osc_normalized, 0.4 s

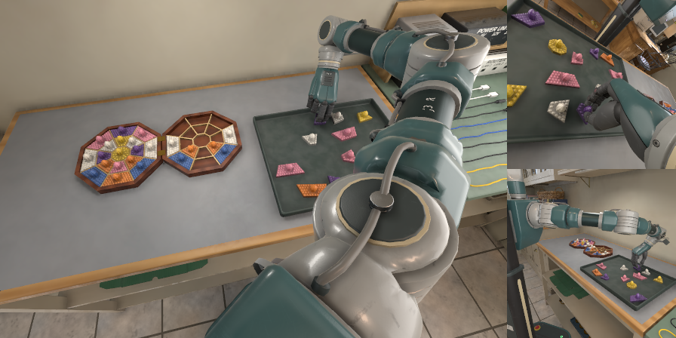R 311 -582 835, 1 0 -100, -55 83 0, 8, tips 15 35 124, 24 59 126, 6 57 125, -9 40 61, -20 40 55. Base. Head -46 57. Camera 100 -57 1344, 37 -39 -84, -72 -69 0

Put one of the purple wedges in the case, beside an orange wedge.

[-0.002, 0.004, 0.160, 0.000, 0.000, 0.000, 1.00, 0.000, 0.000, 0.000, 0.000, 0.000, 0.000, 0.000, 0.000, 0.000, -0.005, 0.005, -0.025, -0.005, 0.003, -0.016, 0.000, 0.000, 0.000, 0.000, 0.000]
